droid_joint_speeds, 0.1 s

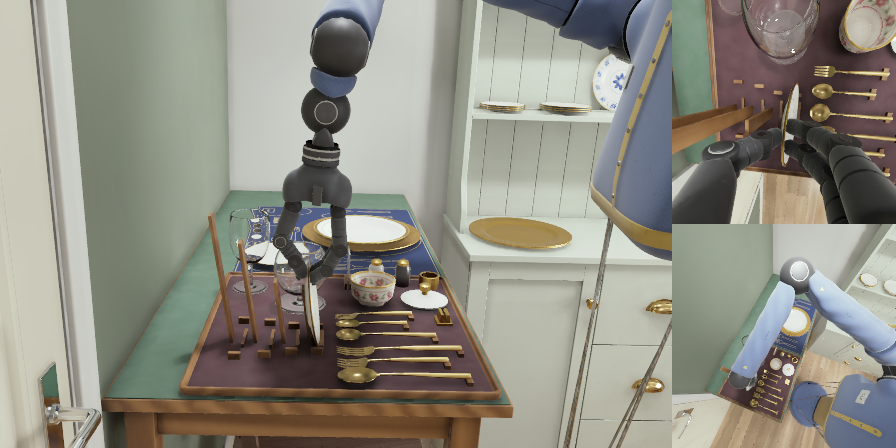R joints 110 2 -120 105 -58 7 0, 666 147 142, 8 1 -100, -98 -18 -8, 0, tips 0 -12 176, 15 10 178, -15 9 178. Torso joints 891. Base. Camera 474 1110 510, 15 -95 -28, -99 -16 3

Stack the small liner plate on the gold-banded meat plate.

[0.11, 0.02, 0.03, 0.02, -0.01, 0.10, 0.00, 1.00, 0.000, 0.000, 0.000, 0.000, 0.000, 0.000, 0.000, 0.000, 0.000, 0.007, 0.000, 0.000, 0.00]
